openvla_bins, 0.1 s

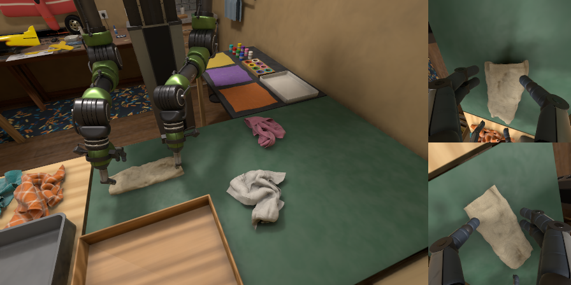R -342 95 679, -4 53 85, 4 -85 53, 69, tips 0 -44 146, 12 42 147, -12 42 147. L -147 48 723, -17 55 82, 30 82 -49, 69, tips 0 44 146, 12 -43 146, -12 -42 146. Base. Camera 600, -4 -71 -70

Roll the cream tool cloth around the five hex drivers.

130 129 128 132 127 130 141 128 128 128 128 128 128 128 128 128 125 128 127 133 131 126 141 128 128 128 128 128 128 128 128 128 128 128 128
